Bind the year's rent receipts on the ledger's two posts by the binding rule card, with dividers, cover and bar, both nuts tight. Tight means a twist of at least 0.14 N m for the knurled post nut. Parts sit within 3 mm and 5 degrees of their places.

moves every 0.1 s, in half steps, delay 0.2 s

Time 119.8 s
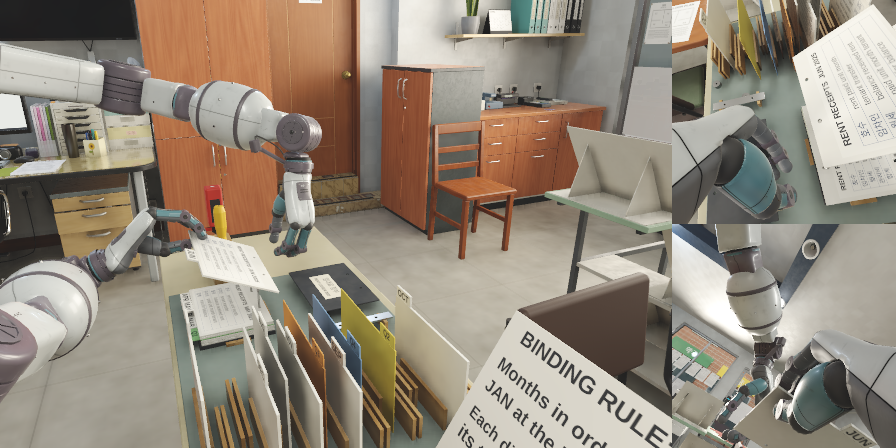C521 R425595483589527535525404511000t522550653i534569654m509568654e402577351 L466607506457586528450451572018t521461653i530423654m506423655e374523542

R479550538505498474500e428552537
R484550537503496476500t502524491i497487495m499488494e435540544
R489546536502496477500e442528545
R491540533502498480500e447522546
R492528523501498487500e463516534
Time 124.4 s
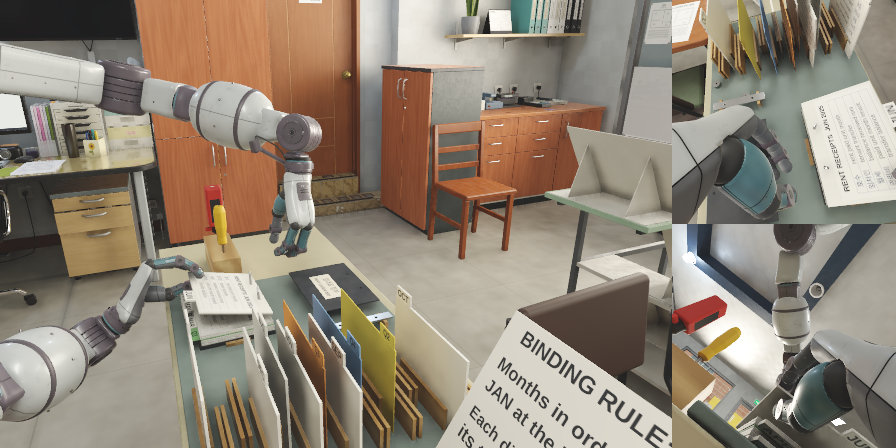C521 R418624496592513537507402518000t522549653i534569655m510567654e358606362 L466607506457586528450451572018t521461653i530423654m506423655e374524542

R503502500491500524500
R503502500494500519500
R503502500496500510500
R501502499497500503500
hold
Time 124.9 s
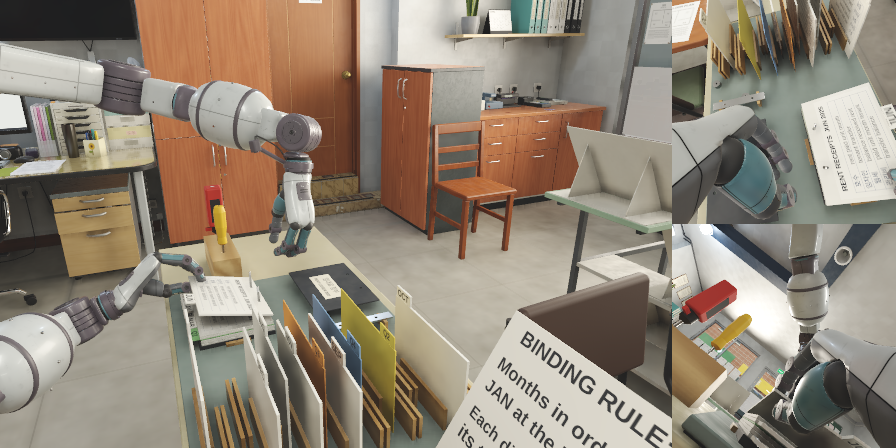C521 R418626497586536535528408527000t522548653i533568654m510566653e353609357 L465607506457586528450451572018t521461653i530423654m506423655e374523542

Rt500525490m498491496
Rt500519493i498490496m499493497
R501500499500502503500t500507498i499497499m500498499
R503500500503502506500t500499500i500501500m501500500
R503500500503502506500m500501500
R501500499503502506500i500501500m500501500
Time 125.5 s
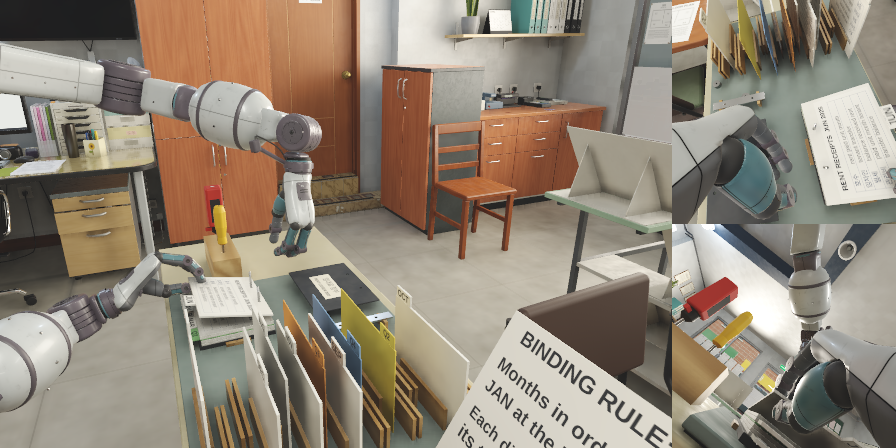C521 R418626497586538534530409527000t522547654i533569654m510567654e353610357 L465607506457586528450451572018t521461653i530423654m506423655e374524542

R500498500502502507500t500500499i500501500m500502500e500500503
R500498500503502506500t500498500i500503500m500504500e509496503
R500498500503502506500t499494499i500507500m500507500e516494504
R500498500503504506500i500505500e514494502
Rt499495499i500502500m500504501
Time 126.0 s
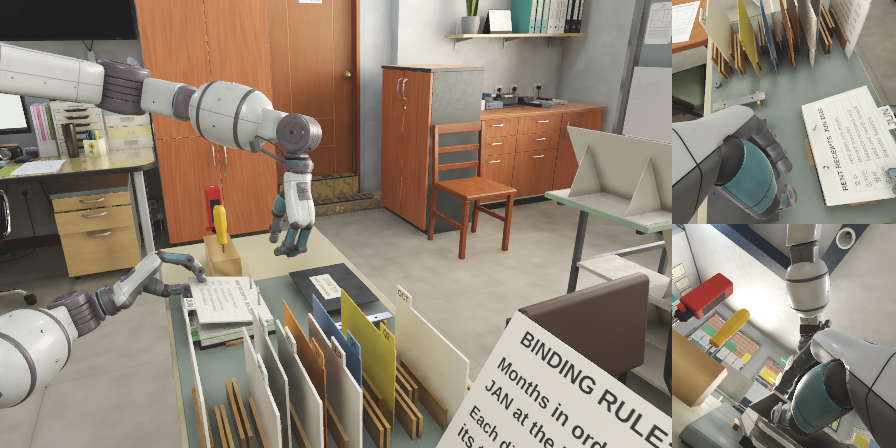C521 R419626496584542534535410524006t522544654i533572654m510570654e352609358 L466607506457586528450451572018t521461653i530423654m506423655e374523542

R499498501502502504500
R499500499503502506500
R499500499503502506500t499500500m499500500
R499500499503502506500t499501500
R500498500503502506500
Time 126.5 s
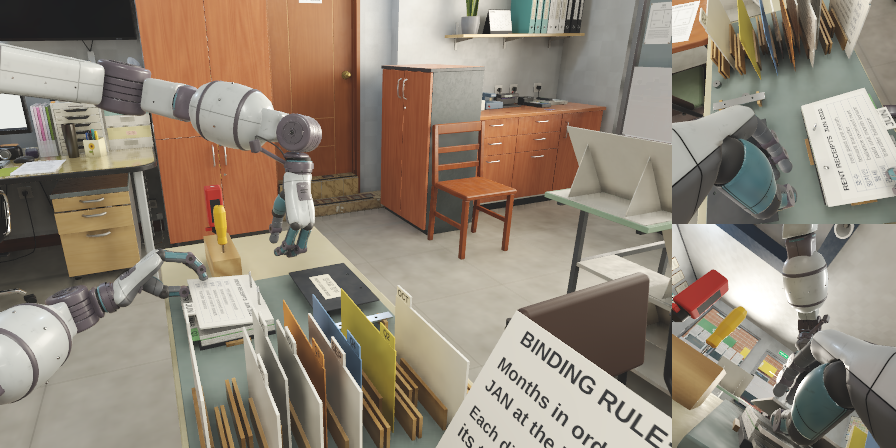C521 R418626496583545533540411521016t521539653i533575654m510575654e354609358 L466607506457586528450451572018t521461653i530423654m506423655e374523542

R500498500503504506500t500502501
R497498500503504506500
R486498495500502506500
R471498490497500509500t500502500
R461498483497500509500
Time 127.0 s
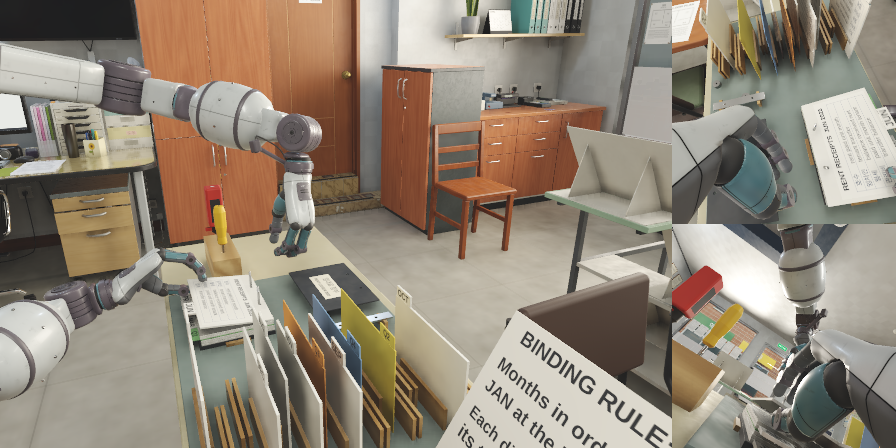C521 R418626496581548532545412518015t521540654i533575654m509575654e351610359 L466607506457586528450451572018t521461653i530423654m506423655e374524542

R458498483496500507500
R458494480496500507500t501502499
R461482480497500506500t501500499
R479450478500500500500e496504475
R499422475504500493500t500499500e516498474
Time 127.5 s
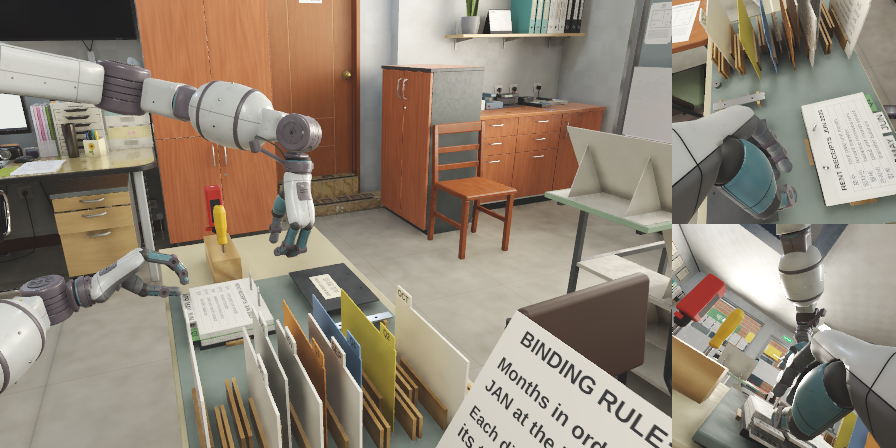C521 R408625492578555531551416520013t521542653i533575654m509575654e345612354 L465607506457586528450451572018t521461653i530423654m506423655e374524542

R524404471504500490500e529494472
R540406466503502491500e531494472
R558414461e540492469
R571424456e544488464
R583436452499500501500e547486461
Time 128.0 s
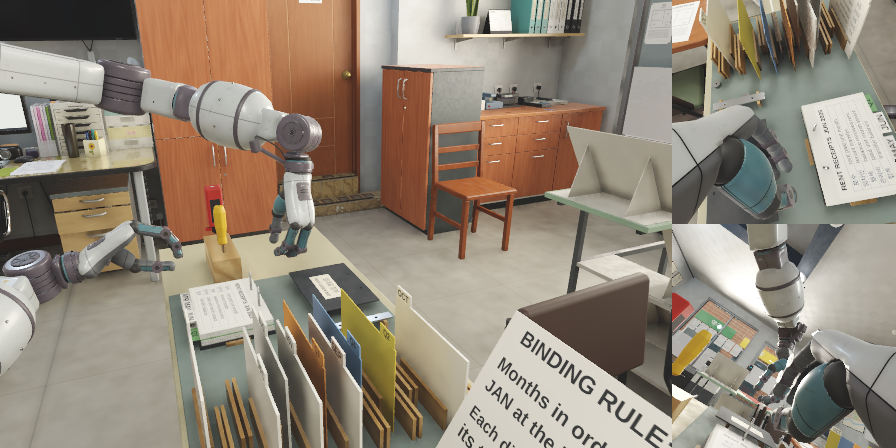C521 R411604484580550532547414519014t522541653i533575654m509575654e348612347 L466607506457586528450451572018t521461653i530423654m506423655e374523542

R589442449497500506500e548482463
R590450447497500509500e551482463
R591450448497500509500e554478465
R594456448496502510500e557474465
R597456448495502512500e560470468
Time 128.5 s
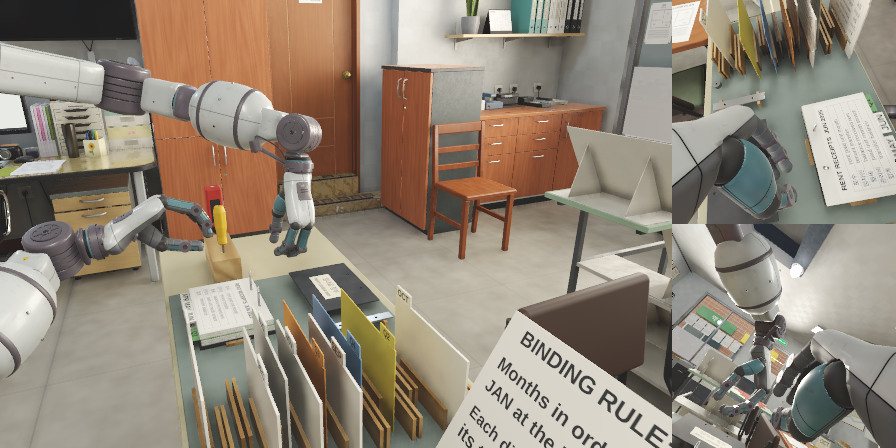C521 R433589472578554531550416520014t522541653i533575654m509575654e360608338 L466607506457586528450451572018t521461653i530423654m506423655e374523542

R598460447495500514500e562464468
R600466448494500519500e565460468
R603468448491500524500e574452473
R603474451488500527500e578444477
R600482457487500532500e580440484
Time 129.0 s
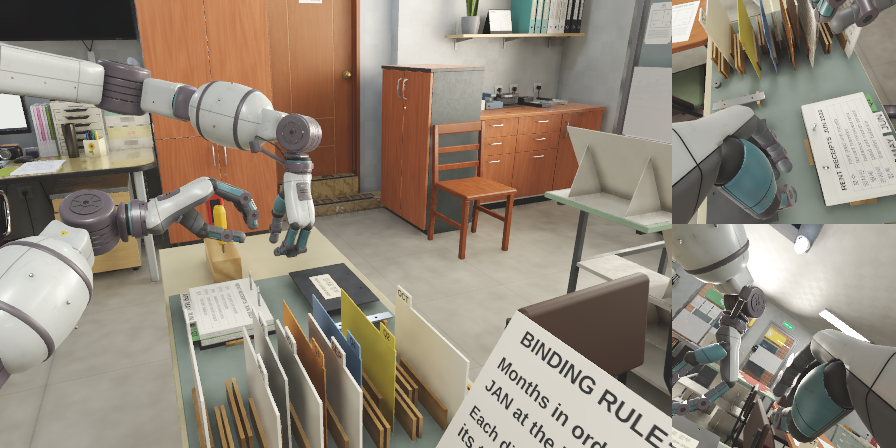C521 R458579458570565528561424524014t522541653i533575654m509575654e376600329 L466607506457586528450451572018t521461653i530423654m506423655e374524542

R596488461486502536500e578436493
R585496467486502539500e572438502
R574502473484500537500e565440509
R566508479486500536500e559444516
R563510482486500536500
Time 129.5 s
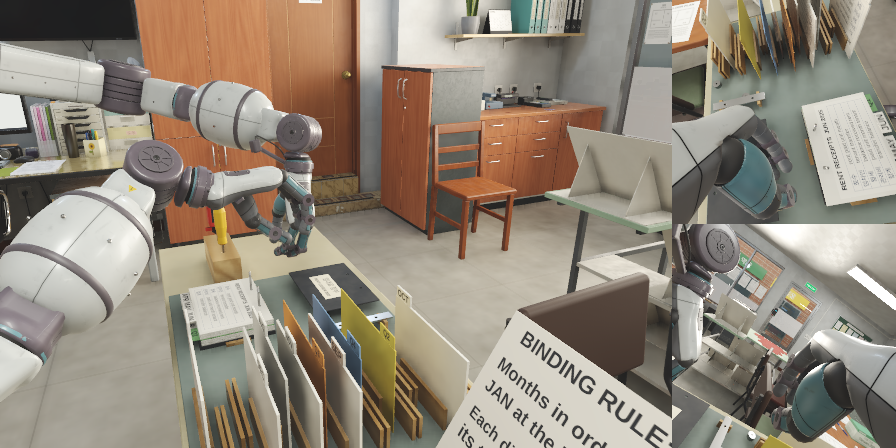C521 R481577448548586519580449532014t522541653i533575654m509575654e395585326 L466607506457586528450451572018t521461653i530423654m506423655e374523542

R560512482486500536500
R556516484487500534500
R553516487489502533500
R548522487488502530500
R541530489490500526500
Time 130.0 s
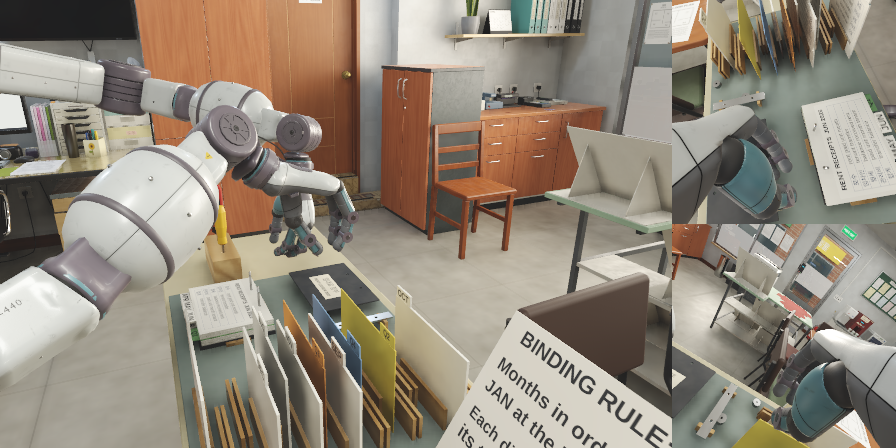C521 R495581443518598507591480537014t522541653i533575654m509575654e408571332 L466607506457586528450451571018t521461653i530423654m506423655e374524542

R534542490491500522500
R520552494
R507550498e494508500
R499536499
hold
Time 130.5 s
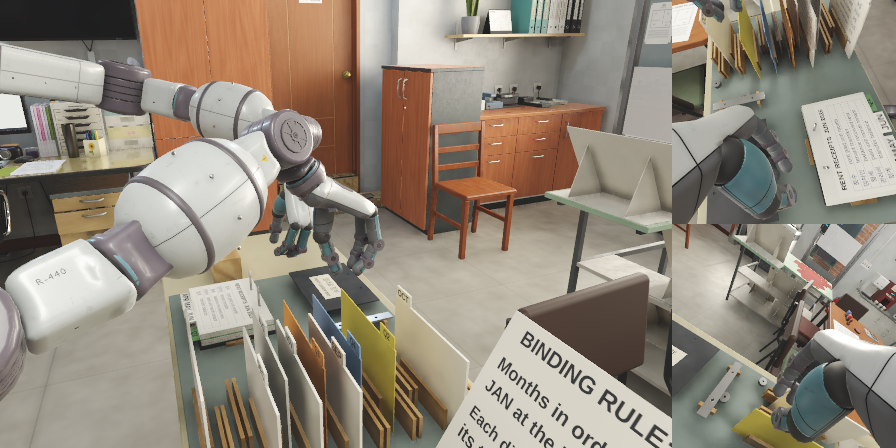C521 R503591441500600500593500537014t522541653i533575654m509575654e414564340 L466607506457586528450451572018t521461653i530423654m506423655e374524542

hold
R500500500500500500500
R500504500
R501518499
R501534496
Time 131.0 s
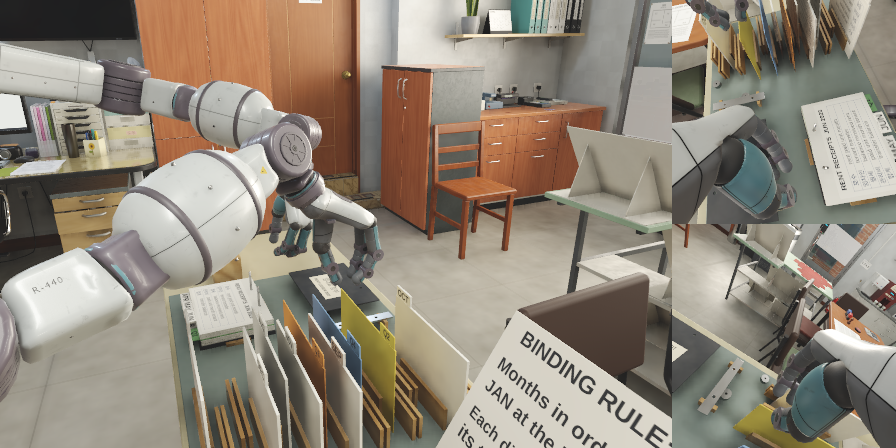C521 R502594441500600500593500537014t522541653i533575654m509575654e413566339 L465607506457586528450451572018t521461653i530423654m506423655e374524542

R501546496
R500546497
R499546499
R497540500
R499526501
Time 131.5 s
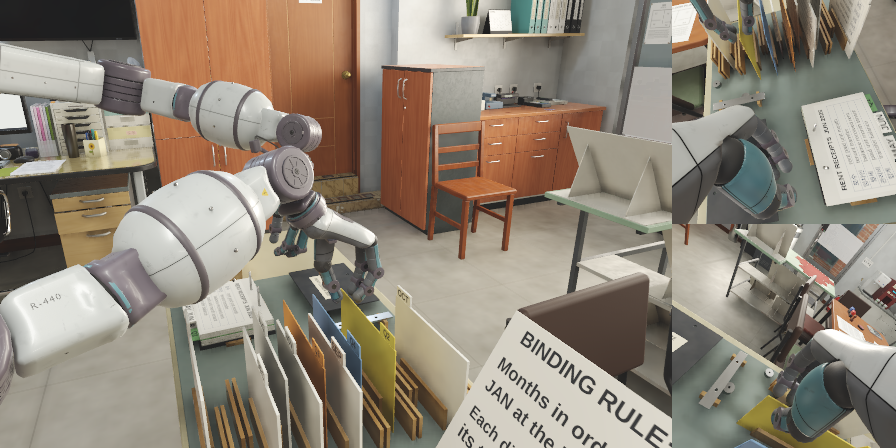C521 R503604440500600500593500537014t522541653i533575654m509575654e411569339 L466607506457586528450451572018t521461653i530423654m506423655e374524542

hold
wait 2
Rt500501500i500499500m500499500
Rt500504500i500496500m500495500
hold
Rt500504500i500495500m500495500
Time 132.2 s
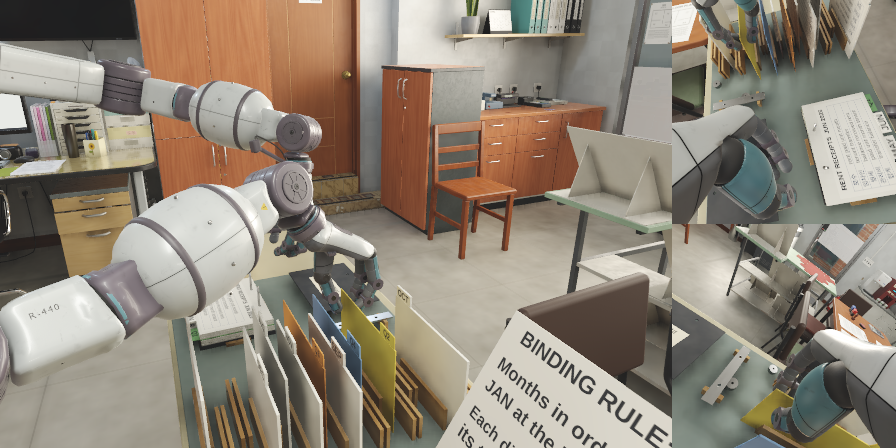C521 R503608440500600500593500537013t522541653i533575654m509575654e409571339 L465607506457586528450451572018t521461653i530423654m506423655e374524542

Rt500504500i500495500m500495500
Ri500495500m500495500
Rt500503500i500495500m500495500
Rt499500500i500499500m500500499
Rt501510497i499496498m500496497
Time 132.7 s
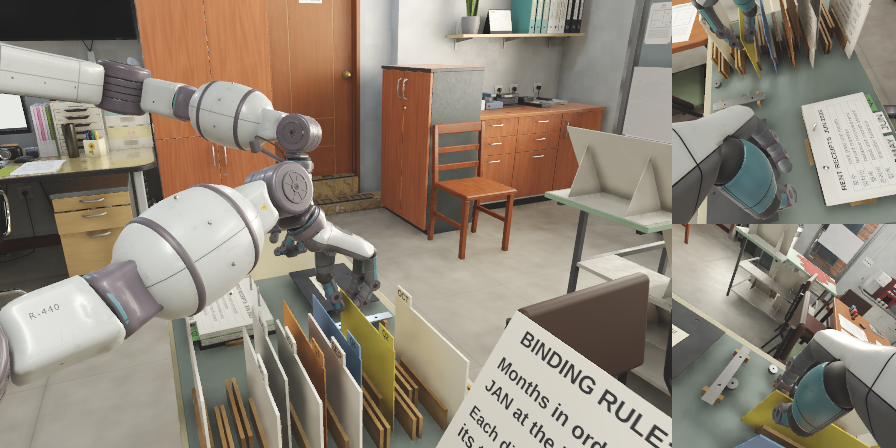C521 R503608440500600500593500537001t522546653i534568655m509567655e409571339 L466607506457586528450451572018t521461653i530423654m506423655e374524542

Rt502520492i498492496m499492495
Rt503526489i497489495m499488494
Rt503524490
R503500500i498488495
hold
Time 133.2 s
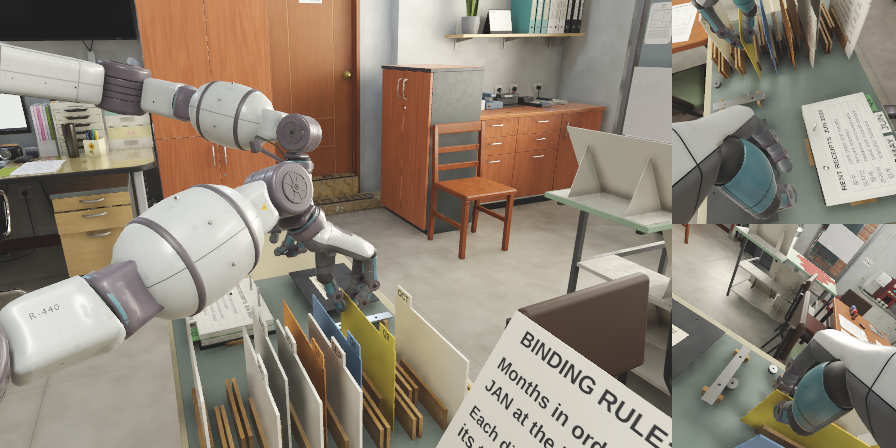C521 R503608440500600500593500537000t522549652i533566654m509566654e409571339 L466607506457586528450451572018t521461653i530423654m506423655e374524542

hold
Ri497489495
R500496500
R500486500
R500472500
R500456500
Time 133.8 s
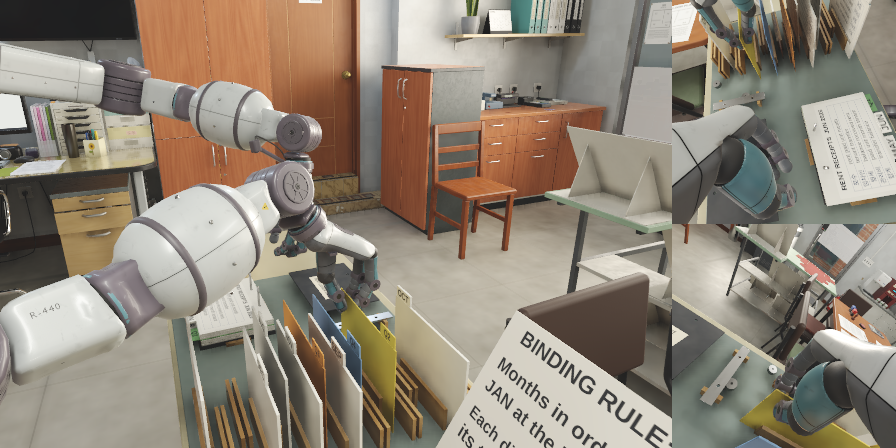C521 R503608440501600500593500537000t522549652i534566654m509566654e409570339 L466607506457586528450451572018t521461653i530423654m506423655e374524542

R499442501
R497428509e521470501
R495420517
R491410527
R486404536
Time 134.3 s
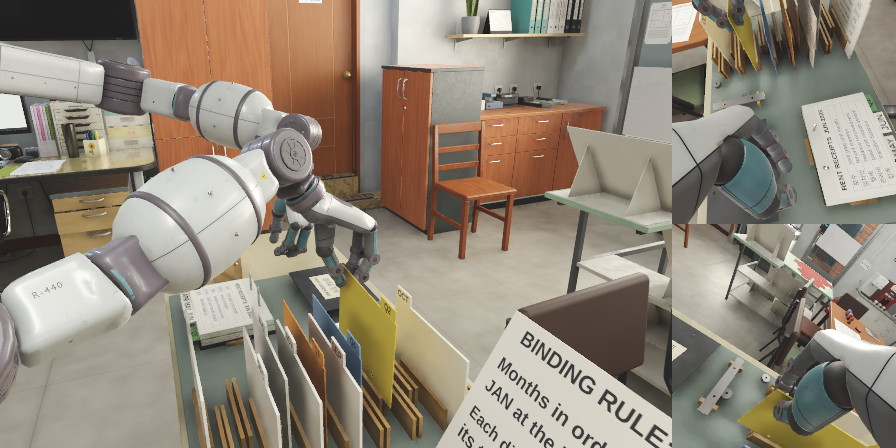C521 R503594441501600500593499537000t522549652i534566654m509566654e412567339 L466607506457586528450451572018t521461653i530423654m506423655e374524542

R483398545
R481396547
R471402546501500496500e521458533
R458414543504500490500e511474518
R436450536508500477500e493514493
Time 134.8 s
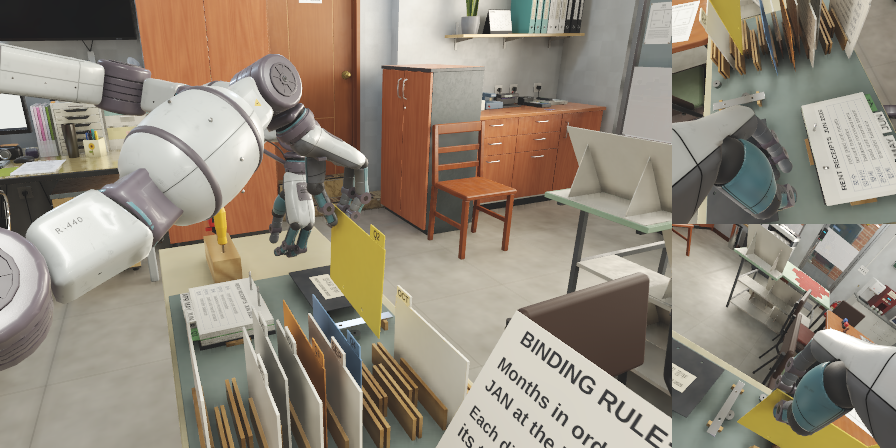C521 R498569451501600500593499537000t522549652i534566654m509566654e418557347 L466607506457586528450451572018t521461653i530423654m506423655e374524542

R420482527513500468500
R410514518514498464500
R411520513514498464500
R411528513514500464500
R411534513514500464500e448570462
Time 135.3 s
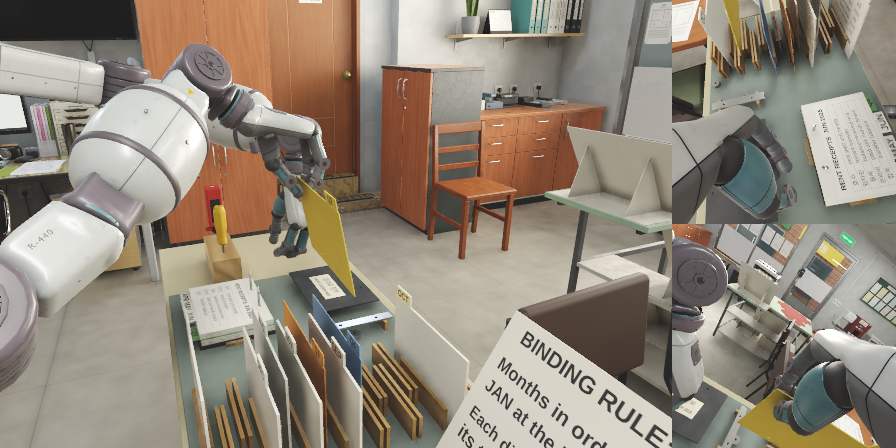C521 R481561459525596510589473536000t522549652i534566654m509566654e415562344 L465607506457586528450451572018t521461653i530423654m506423655e374524542

R411536516514500461500e446566467
R413538517514500461500e442564471
R413544520513498463500
R416548523513498463500
R416552526514500461500e432562491
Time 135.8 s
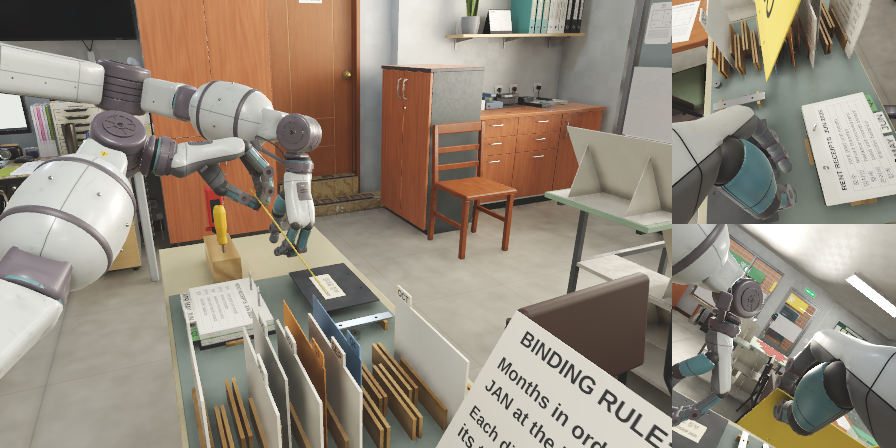C521 R460568463554581522576442530000t522549652i534566654m509566654e402580336 L466607506457586528450451572018t521461653i530423654m506423655e374523542

R416556531516500463500e433556498
R416562537516498463500e435550505
R420568543514498461500e438544514
R422572545513498463500e446538523
R428574548513498463500e455530534
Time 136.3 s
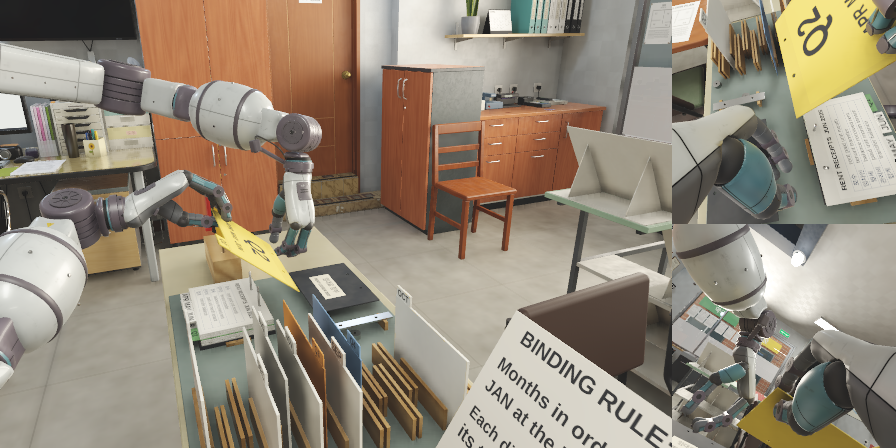C521 R440580471577556531553417520000t522549652i534566654m509566654e385594334 L466607506457586528450451572018t521461653i530423654m506423655e374523542

R437572548513498466500e465522541
R444570549510498468500e472514551
R454566547510498471500e478510556
R462564547509498473500e477508560
R472560545506498476500e463514561
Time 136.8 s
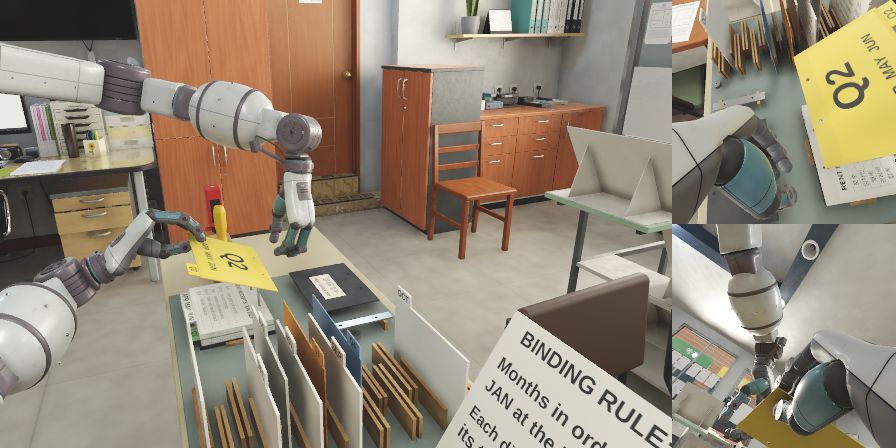C521 R425596483589527536525404510000t522549652i534566654m509566654e374601343 L466607506457586528450451572018t521461653i530423654m506423655e374523542

R480556545505498480500e456512563
R486554542505498483500e456510563
R489546536504498484500e461506559
R491530522501498490500e472506536
R497510509e488502513
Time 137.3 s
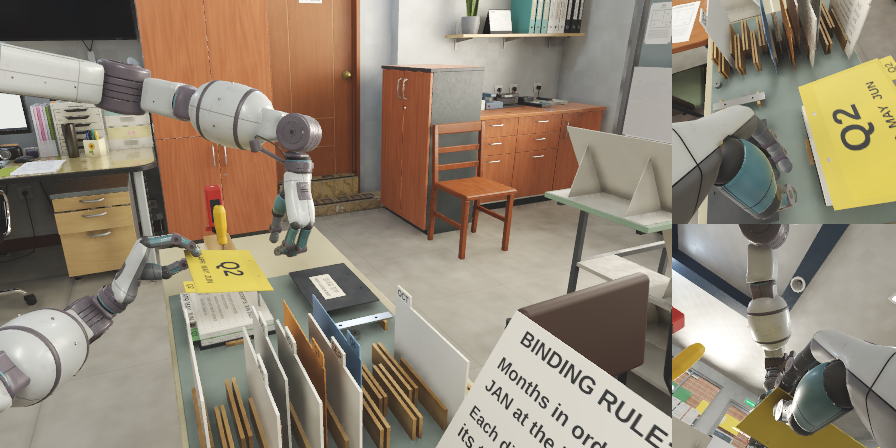C521 R419610494592506538505400504000t522549652i534566654m509565654e365604360 L466606506457586528450451572018t521461653i530423654m506423655e374523542

Re499500501
hold
hold
hold
R499514501499504499500
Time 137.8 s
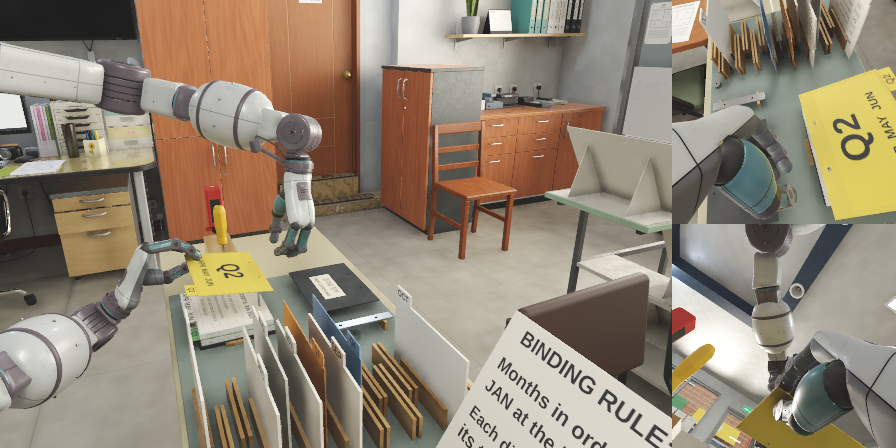C521 R418612496592503538502400504000t522549652i534566654m509565654e361604364 L466607506457586528450451572018t521461653i530423654m506423655e374523542

R500528503496506499500
R499524501
hold
R500500500
hold
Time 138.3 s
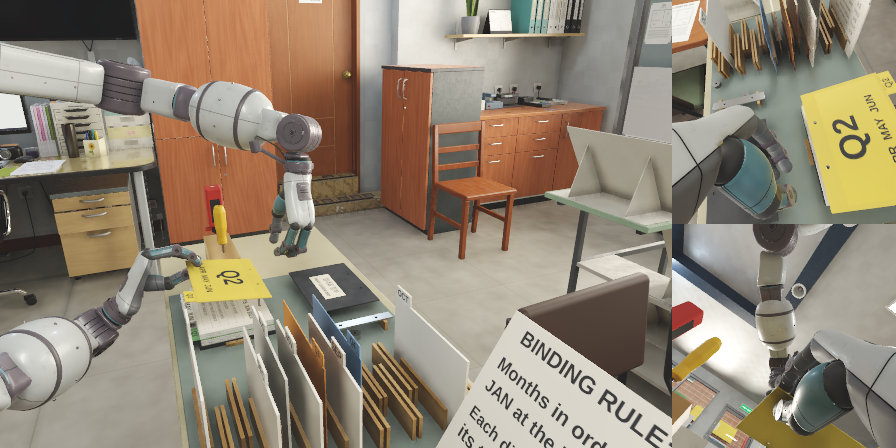C521 R418616496593503536502400505000t522549652i534566654m509565654e360604367 L465607506457586528450451572018t521461653i530423654m506423655e374523542

hold
R499502501
R499506501501500499500
R500510500
R500512500
R500512500
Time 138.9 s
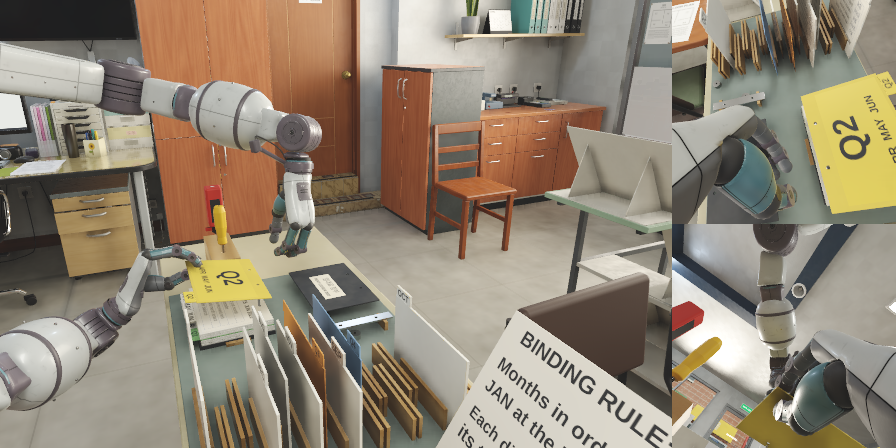C521 R418617496593503536502400505000t522549652i534566654m509565654e359604367 L466607506457586528450451572018t521461653i530423654m506423655e374523542

R500512500
hold
hold
hold
R500508500497502506500
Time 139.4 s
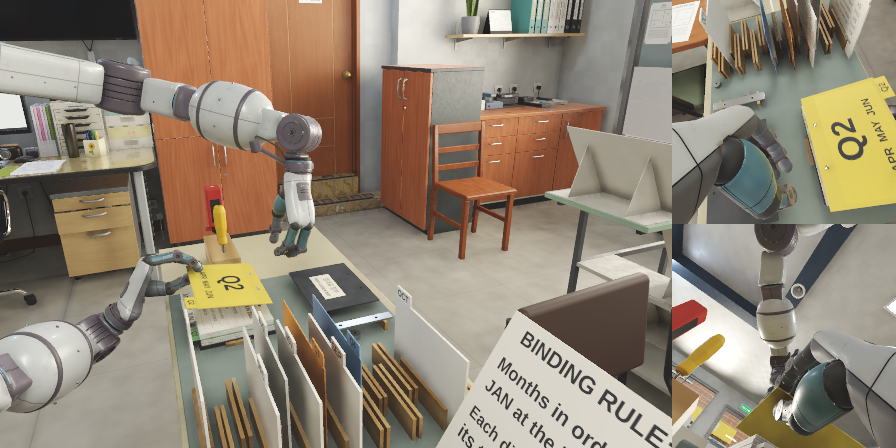C521 R418619496593503536501400505000t522549652i534566654m509565654e359604369 L466607506457586528450451572018t521461653i530423654m506423655e374523542

R501516501495500512500
R501516501492500517500
R503512500490500523500
R503508500487502529500
R503508500487500532500
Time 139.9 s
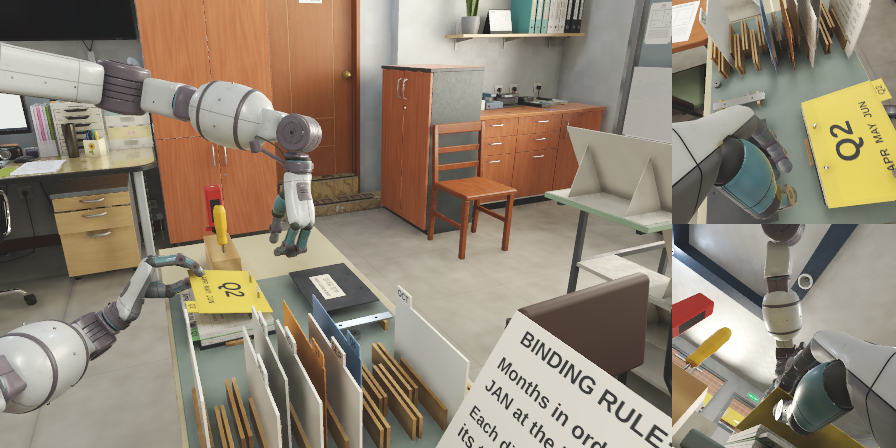C521 R419623497593513535510401509000t522549652i534566654m509565654e357605367 L465607506457586528450451572018t521461653i530423654m506423655e374523542

R503504500487500529500
R503504500491500522500
R500502500495500512500
hold
hold
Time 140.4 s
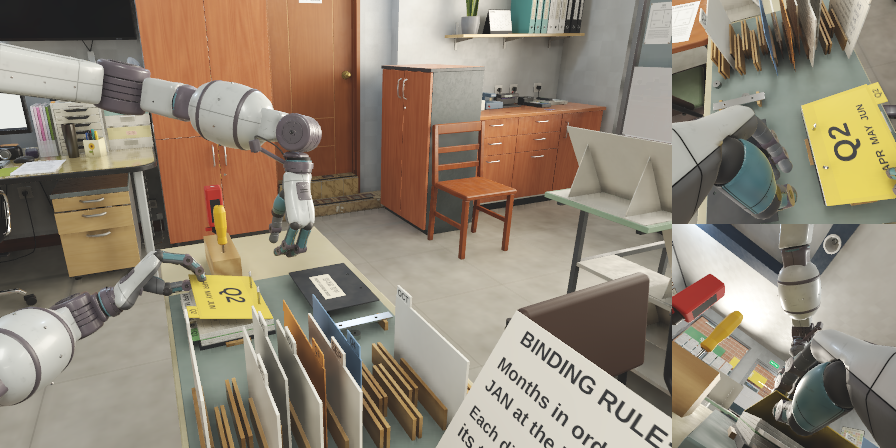C521 R419625497587537533533407518000t522549652i534566654m509565654e353608361 L465607506457586528450451572018t521461653i530423654m506423655e374523542

hold
R501500499500500503500t502518493i498491497m499492496
R501500499499500507500t501506498i499497499m500497499
R500500500500500508500t500499500i500501500m500501500
R500498500500500508500
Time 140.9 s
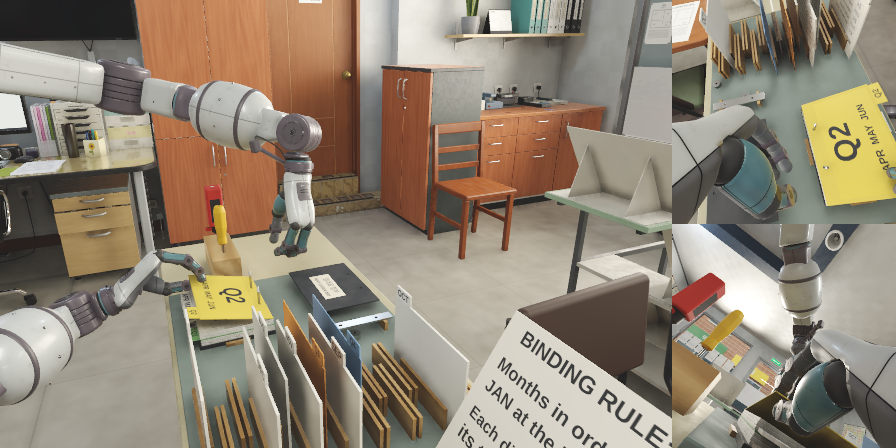C521 R419625497586538533534408518000t522549652i534566654m509565654e352609360 L465607506457586528450451572018t521461653i530423654m506423655e374523542

R500498500500500506500i500501500m500501500
R500498500500500506500t500500499i500501500m500501500
R500500500500500506500t500498500i500503500m500503500
R500498500500500506500t500495500i500507500m500509500e503502500
R500498500500502506500t499494500e510500498
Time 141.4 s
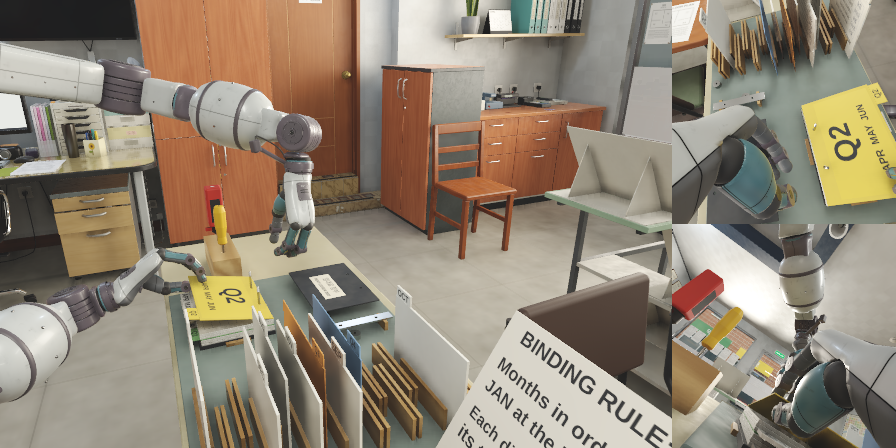C521 R419625497584544533540410518002t522546653i534568654m510567654e351609360 L466607506457586528450451572018t521461653i530423654m506423655e374523542

R497498500500502508500t499496500e514496497
R490496496499500507500m500501500e512496492
R481496491499500507500m499500501e507498487
R467500486497500509500e492506482
R460500485497500509500
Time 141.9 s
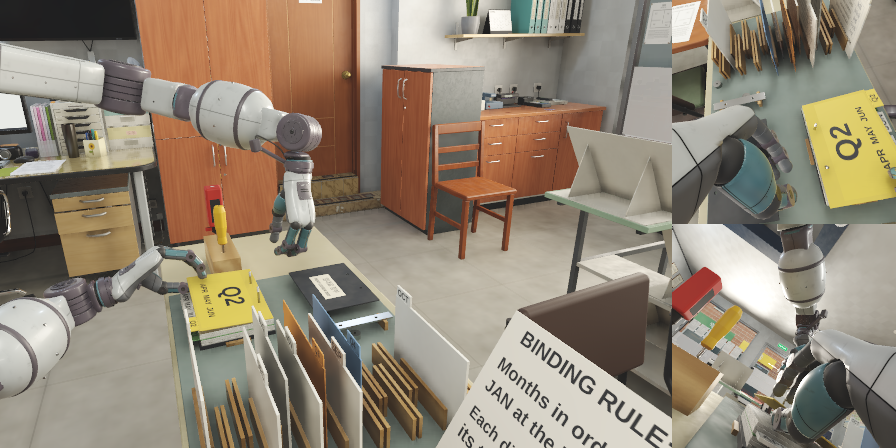C521 R418625496581549532545413518015t521540653i534575654m510575654e353609359 L466606506457586528450451572018t521461653i530423654m506423655e374523542

R457498482496500507500
R460492482496500507500
R471464478499500501500t500501501
R489432474501500496500e505502472
R507410466504502493500t500501500e520498467
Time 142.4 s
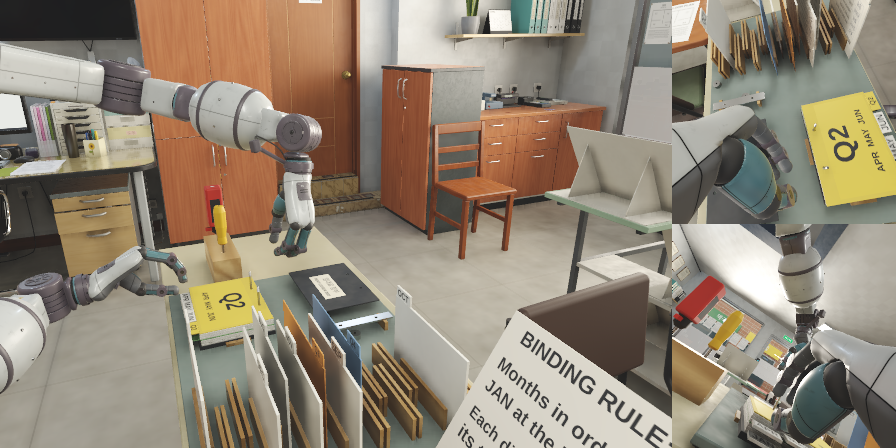C521 R407624492577555531551417521015t521540653i534575654m509575655e349611354 L465607506457586528450451572018t521461653i530423654m506423655e374523542

R521404460505502491500e528494464
R530412444
R537422431
R539434416499500501500e527492424
R543440409497500503500e531488420
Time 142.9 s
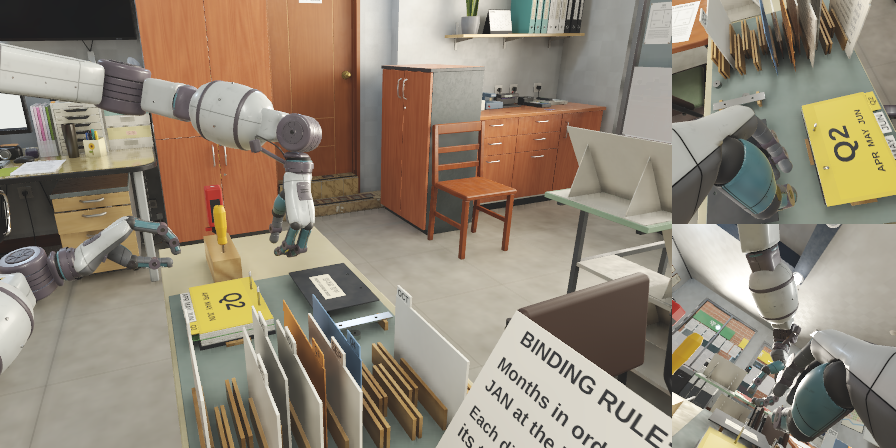C521 R411601481580550532547414519014t521541653i534575654m509575655e353611344 L466607506457586528450451572018t521461653i530423654m506423655e374523542

R546446406497500506500e528484417
R545452405497502509500
R546454403496502510500e504488422
R544458402495502512500e507484422
R546460401493502513500e521474419
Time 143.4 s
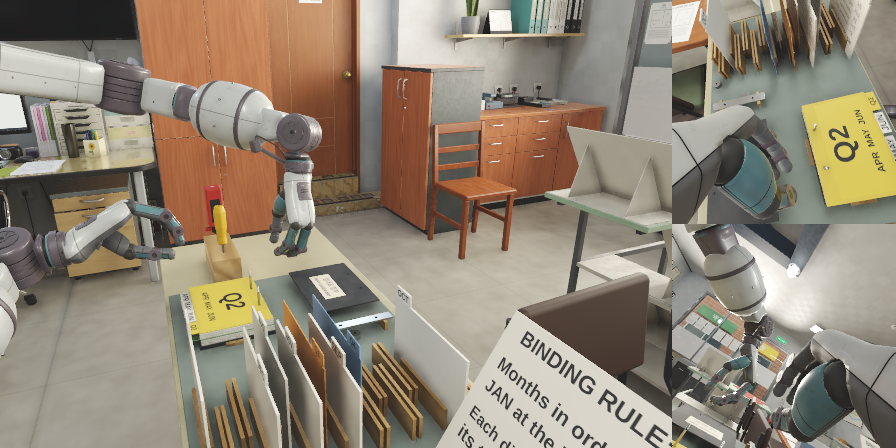C521 R422587457577555531551417521014t521541653i534575654m509575655e359608324 L466607506457586528450451572018t521461653i530423654m506423655e374523542

R548462398494502516500e532464418
R550468396492502523500e538458418
R550474399490500529500e542452422
R546478406486500533500e547446432
R542488416486502536500e550446443
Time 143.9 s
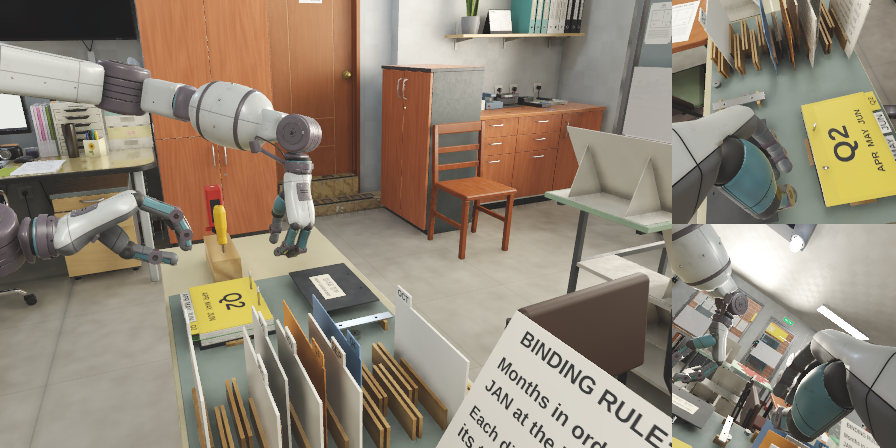C521 R433578431567569527564427525014t521541653i534575654m509575655e365600302 L465607506457586528450451572018t521461653i530423654m506423655e374524542

R536496429484502537500
R530504441484502537500
R528506449484500537500
R527510457484500537500
R524514459484500537500e544460491
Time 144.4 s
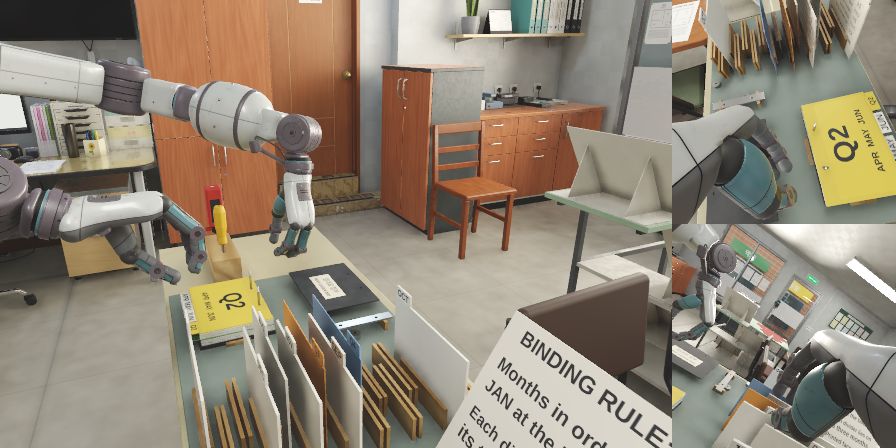C521 R441578411543589517582454533014t521541653i534575654m509575655e376588288 L466607506457586528450451572018t521461653i530423654m506423655e374524542

R521516462486502536500e539464496
R521518465486502533500
R519522468487500532500
R516530471490500529500
R515540475491500522500
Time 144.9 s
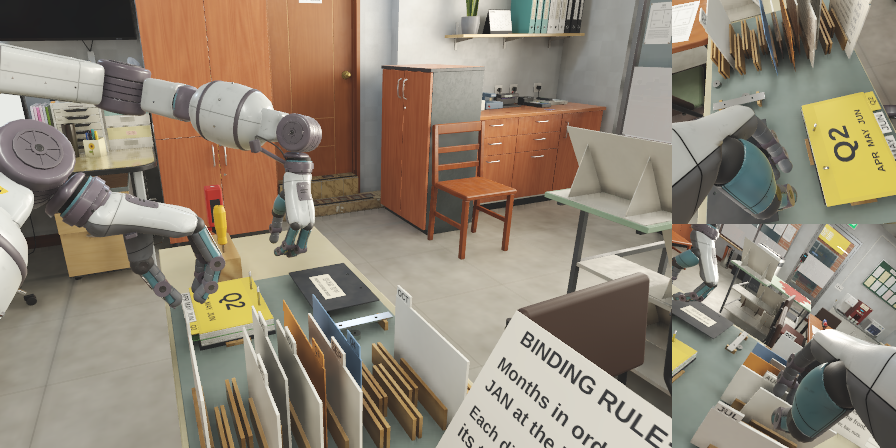C521 R446582401513599505592486537014t521541653i534575654m509575655e386579286 L466607506457586528450451572018t521461653i530423654m506423655e374524542

R508552486495500512500
R503552494
R499534499
R499512501500500500500
hold
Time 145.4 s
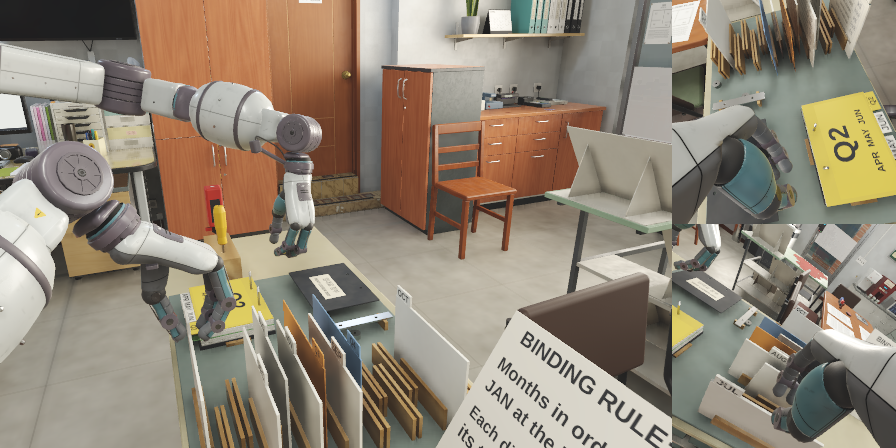C521 R448594397500600500593500537014t521541653i534575654m509575655e386578285 L466607506457586528450451572018t521461653i530423654m506423655e374524542

hold
R499518499
R499536499
R497548497
R499546499e481508491
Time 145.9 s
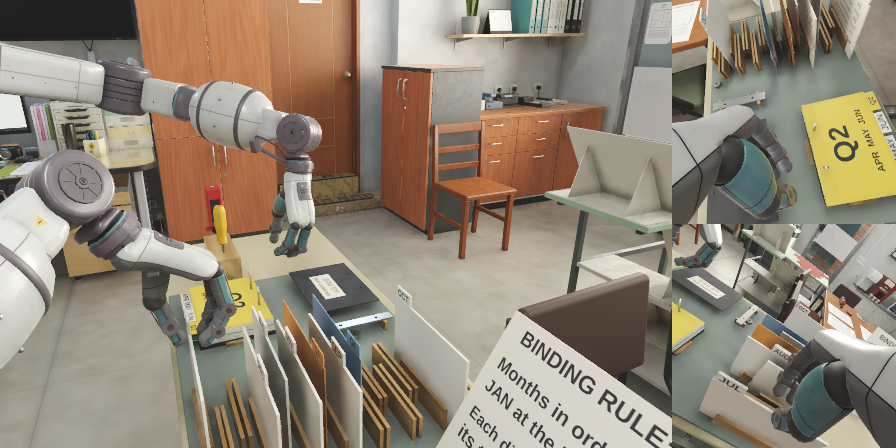C521 R447596397500600500593500538014t521541653i534575654m509575655e384579285 L466607506457586528450451572018t521461653i530423654m506423655e374523542

R497544500
R500540500
R499528499
hold
hold
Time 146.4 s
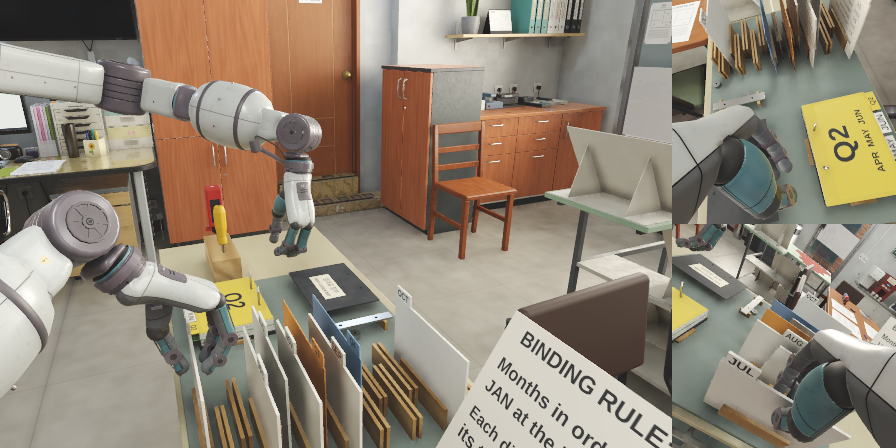C521 R447608397500600500593500537014t521541653i534575654m509575655e380582283 L465607506457586528450451572018t521461653i530423654m506423655e374523542

hold
Rt500501500m500498499
Rt500504500i500496500m500495499
R501500501m500495500
Rt500504500m500496500
Rt500504500i500496500m500496500
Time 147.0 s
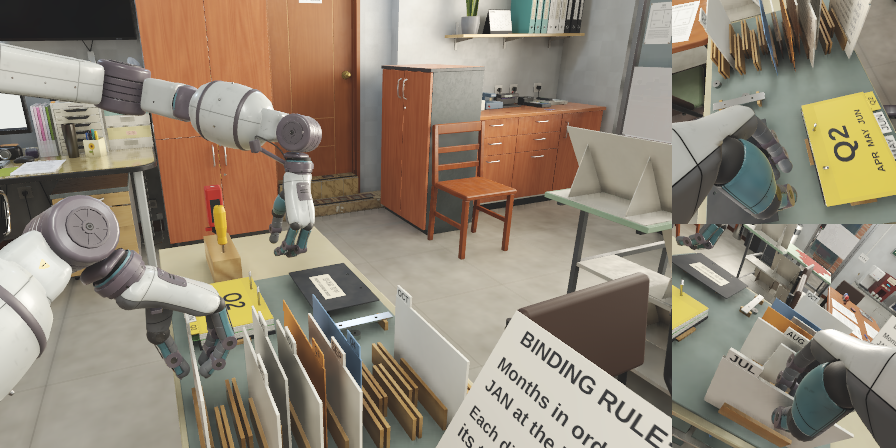C521 R447608397500600500593500537010t521543653i534573654m509572654e379582283 L466607506457586528450451572018t521461653i530423654m506423655e374523542

Rt500504500i500496500m500495500
Rt500504500i500496500
Rt500499500i500495500m500501500
Rt500505498i499499499m500498498
Rt501516494i498495497m500493496
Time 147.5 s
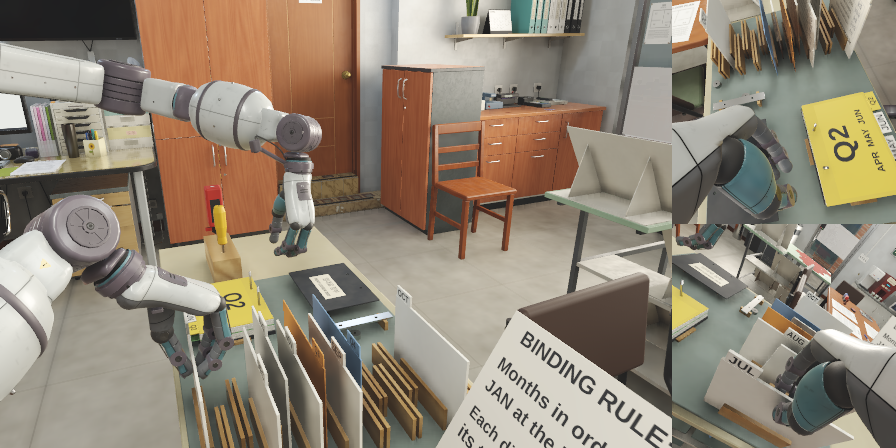C521 R447608397500600500593500537002t521546654i534568655m509568655e379582283 L466607506457586528450451572018t521461653i530423654m506423655e374523542

Rt503526490i497491495m499488494
Rt503526489i498488495m499488494
Rt503525490
Rm499488494
hold
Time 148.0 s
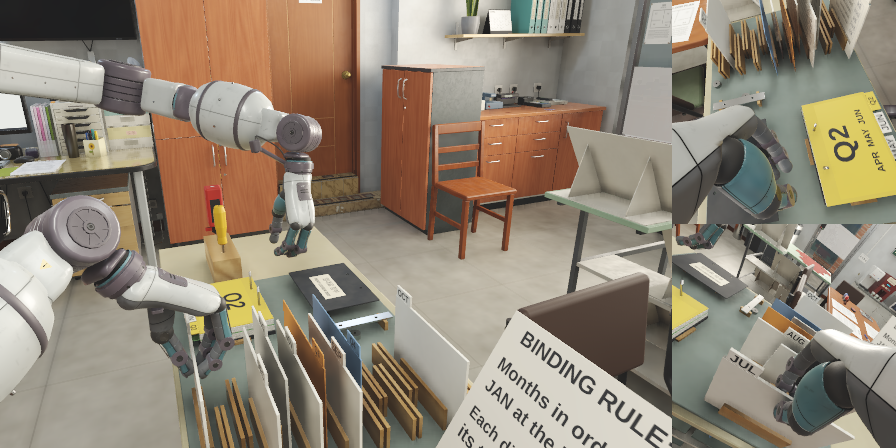C521 R447608397500600500593500537000t521549652i533567654m509567654e379582283 L466607506457586528450451572018t521461653i530423654m506423655e374523542

Ri497489496
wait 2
R501496499
R501486499
R500472500
R500454503
R499442504
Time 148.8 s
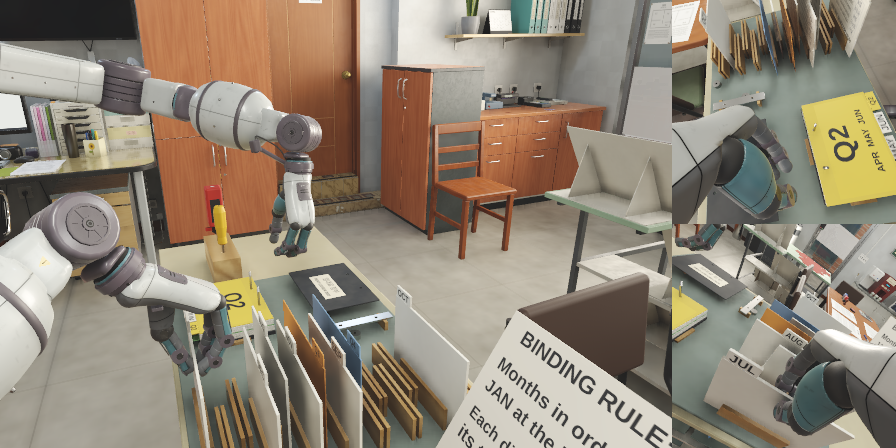C521 R447606396500600500593500537000t522549652i533567654m510567654e379582283 L466607506457586528450451572018t521461653i530423654m506423655e374523542

R495434517
R486434539e543488539
R473454570e545500566
R464478595e539514588
R456496609e531524602
